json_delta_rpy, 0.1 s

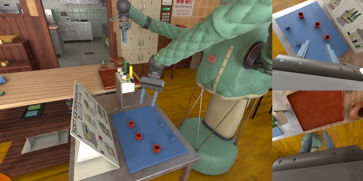R 624 -410 323, 0 0 -100, -15 -99 0, 36. L 698 71 118, 46 41 -79, 66 -75 0, 49. Base. Camera 993 563 519, -37 -78 -50, -91 42 1

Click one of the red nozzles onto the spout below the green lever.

{"left": {"position": {"x": 8.6, "y": -0.9, "z": -9.6}, "rotation": {"roll": 3.4, "pitch": -4.6, "yaw": -3.5}}}
